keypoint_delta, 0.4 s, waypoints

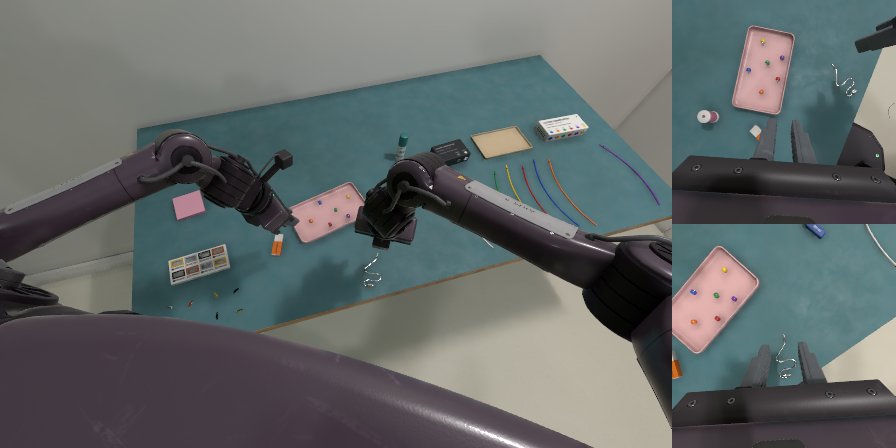R 104 648 363, 9 94 33, 97 -1 -26, 34. L -99 609 383, 35 90 26, 57 1 -82, 17. Camera 1587, 0 86 51, 100 0 0

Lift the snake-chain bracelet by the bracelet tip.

R500598500500501500500501500 L500599500501499501501499501
